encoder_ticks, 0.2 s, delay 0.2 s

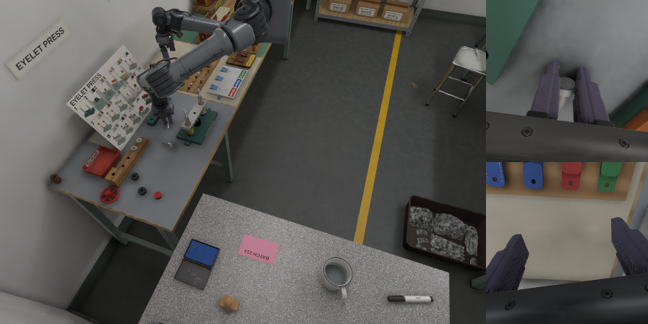R joints 18 -7 -7 92 -13 -111 21, 516 -138 935, 0 0 -100, 0 100 0, 94. L joints 74 37 -113 87 -52 -9 -120, 463 221 817, 2 -8 -100, -98 -21 0, 20. Torso joints 512. Base. Camera -63 1172 1919, 9 -55 -83, -99 -12 -4
2256,1967,1969,3090,1904,785,2283,94,2885,2473,760,3035,1459,1948,681,20,512,0,0,2048

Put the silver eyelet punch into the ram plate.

2256,1967,1969,3090,1904,785,2283,94,2899,2484,766,3058,1442,1947,691,9,513,0,0,2048
